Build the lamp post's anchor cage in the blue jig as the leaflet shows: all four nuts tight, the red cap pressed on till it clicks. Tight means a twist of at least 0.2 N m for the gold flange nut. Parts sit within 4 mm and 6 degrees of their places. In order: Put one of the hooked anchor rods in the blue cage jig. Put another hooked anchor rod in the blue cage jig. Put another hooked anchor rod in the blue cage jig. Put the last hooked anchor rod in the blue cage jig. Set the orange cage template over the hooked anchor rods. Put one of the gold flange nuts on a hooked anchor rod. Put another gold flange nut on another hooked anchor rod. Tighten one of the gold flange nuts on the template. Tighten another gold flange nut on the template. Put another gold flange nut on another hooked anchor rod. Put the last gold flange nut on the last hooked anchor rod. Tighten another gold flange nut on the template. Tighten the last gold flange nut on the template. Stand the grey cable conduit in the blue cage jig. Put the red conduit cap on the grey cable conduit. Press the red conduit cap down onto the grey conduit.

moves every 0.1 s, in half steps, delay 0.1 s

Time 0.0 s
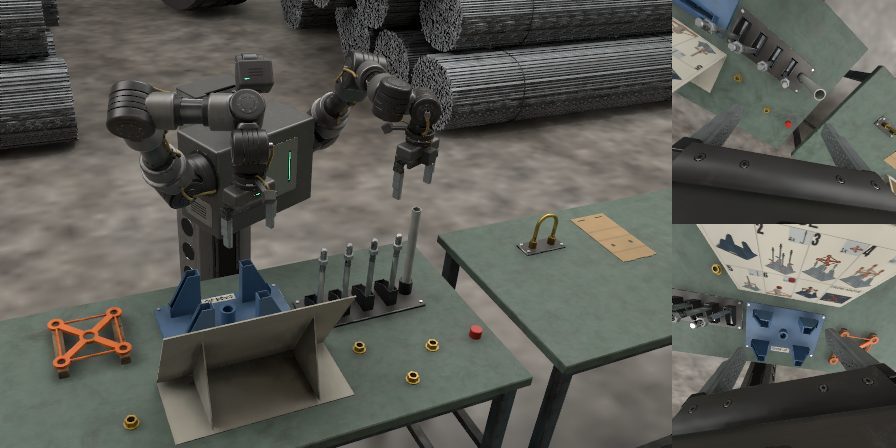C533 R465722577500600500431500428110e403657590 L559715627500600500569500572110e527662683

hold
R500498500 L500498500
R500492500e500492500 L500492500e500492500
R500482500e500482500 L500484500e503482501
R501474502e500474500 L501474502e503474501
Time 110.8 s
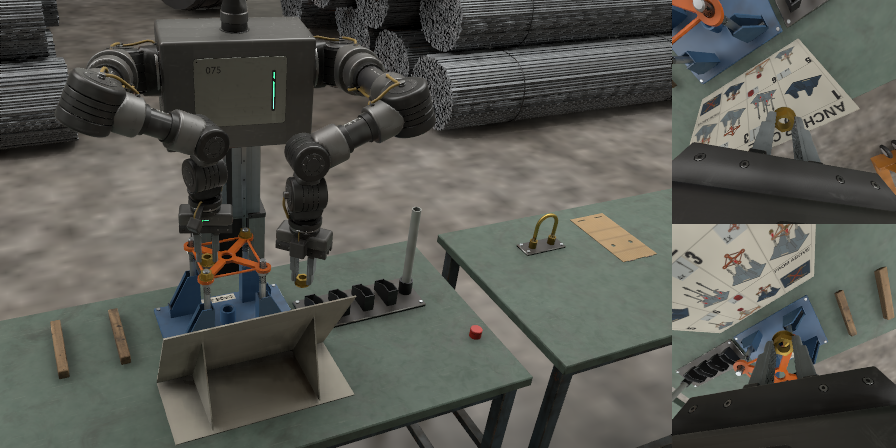C533 R442734569499600500401500487023e397633543 L493735556500600500595500469023e544643584

R502500499 L480494492
R502500499500500500500
hold
hold
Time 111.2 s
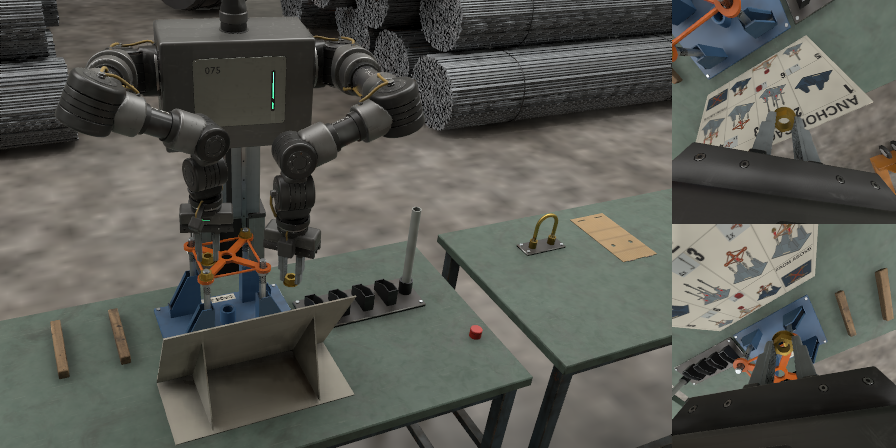C533 R442734569500600500401500486023e398633543 L489734554500600500595500470023e538642582

L500500500 B499500499
B492500498
L500500500500498500500 B479500496
B464500492
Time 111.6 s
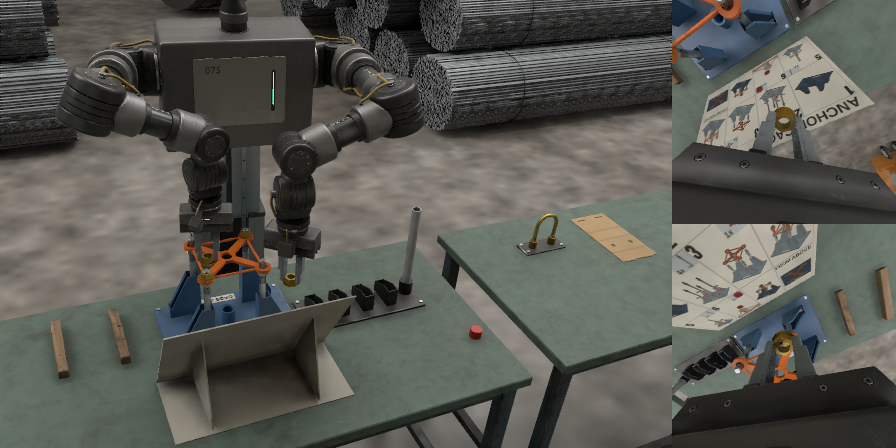C533 R442734571499600501401500487023e397633545 L489735555500600500595500470023e538642583

L496492514 B453501489
B446501487
B441501488
B443501490
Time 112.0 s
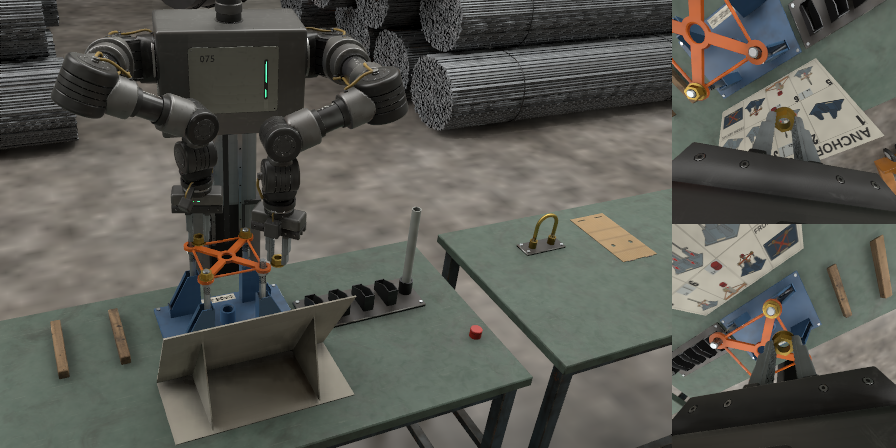C533 R433734592500600500401500490023e389632564 L479734575500600500595500468023e530642599

B451501491
B463500494
B476500497
B491500498
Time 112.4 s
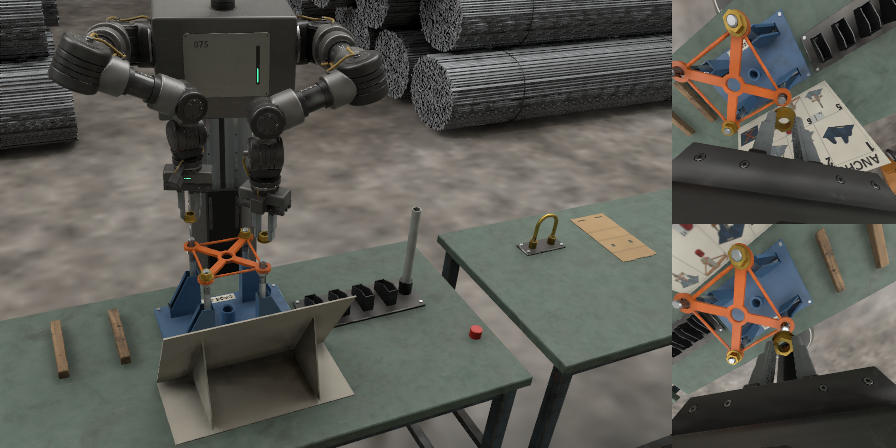C533 R425733612500600500400500492023e380633586 L471733594500600499594500465023e523642617

hold
hold
hold
hold
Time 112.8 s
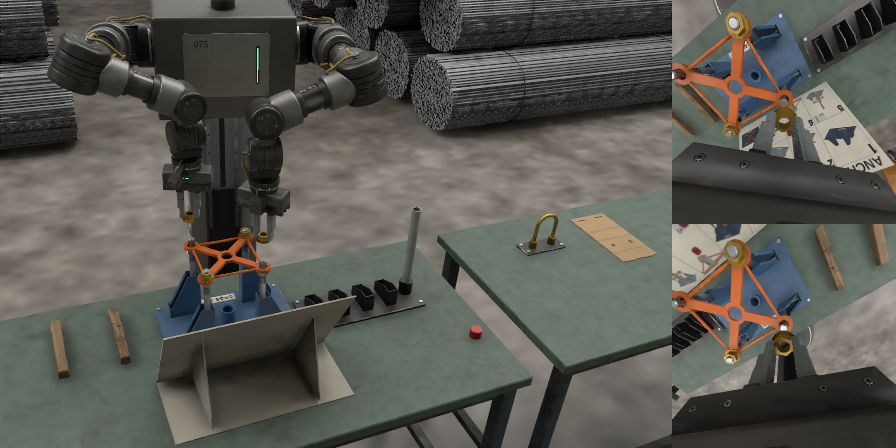C533 R425734612500600500400500493023e379633589 L471734594500600500594500465023e522642619

hold
hold
hold
hold
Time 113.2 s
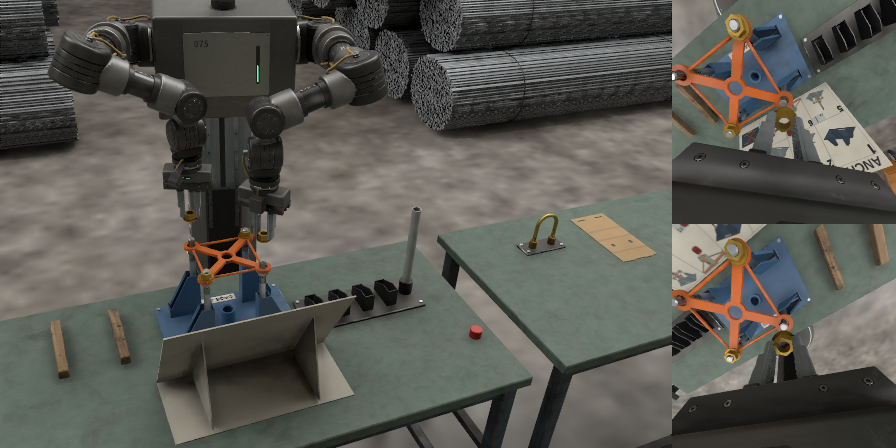C533 R425733612500600500400500492023e379633589 L471734595500600500594500465023e522642619

R501504497500498500500 L499504498500496500500
R503512497500496500500 L498512501500492500500
R504528499500494500500 L498528501500488500500
R502542499500494500500 L498542501500484500500
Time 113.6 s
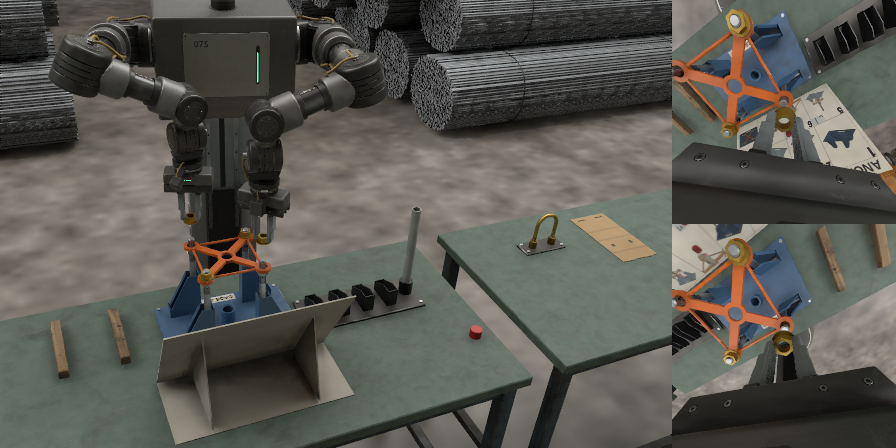C533 R426736612500600500400500490023e379634589 L471736594500600500595500469023e522644619

R500538500499494498500 L500538500500486500500
R500526500 L500526500500492500500
R500512500500498500500 L500510500
L499502503
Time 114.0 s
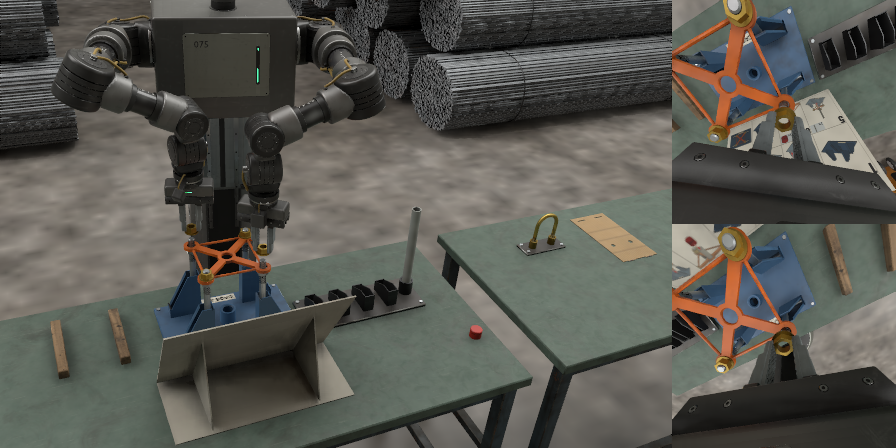C533 R426743611500600500401500487023e380640587 L471743594500600500597500477023e521650618

R499498503
hold
R500502500500498500500 L500500500500496500500
R501512502498488501500 L500506500500482500500
